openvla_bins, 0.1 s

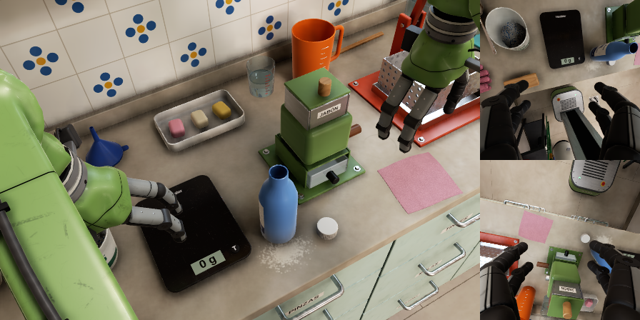R 268 -62 616, 7 65 76, -75 53 -39, 96, tips 18 -58 147, 18 54 147, -18 54 147, -18 -54 147. L -135 97 504, 21 49 84, 93 -37 -2, 104, tips 18 62 147, 18 -58 148, -18 -58 148, -18 58 148. Camera 694, -7 -65 -75

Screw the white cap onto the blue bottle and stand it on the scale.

122 134 131 126 121 119 163 128 130 128 128 126 128 128 126 128 128 130 128 135 127 133 138 136 132 194 128 122 129 128 141 130 128 140 130 128 115 130
